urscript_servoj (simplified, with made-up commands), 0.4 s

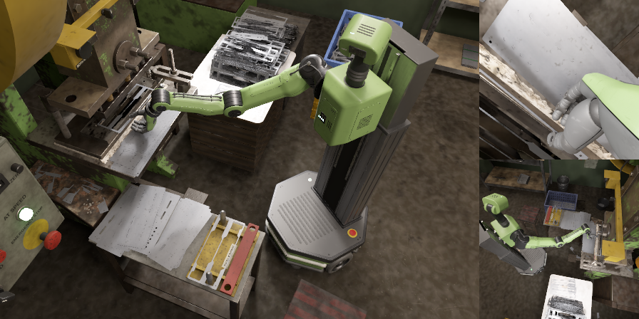R joints 53 24 56 -80 -152, 700 -499 820, 69 -65 -33, -23 23 -95, 19, tips 15 30 124, 21 64 125, 4 64 125, -13 65 121. Torso joints 528. Base. Camera 848 658 1978, -30 -53 -79, -88 48 1
servoj([0.9293, 0.4262, 0.9707, -1.4007, -2.6577])
rq_move(205)
set_thumb([0.015, 0.030, 0.124])
set_index([0.021, 0.064, 0.125])
set_middle([0.004, 0.064, 0.125])
set_ring([-0.013, 0.065, 0.121])
set_torso([0.528])
set_base([0.000, 0.000, 0.0000])

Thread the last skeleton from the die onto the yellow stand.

servoj([0.8622, 0.4034, 1.0599, -1.3126, -2.7326])
rq_move(206)
set_index([0.021, 0.065, 0.126])
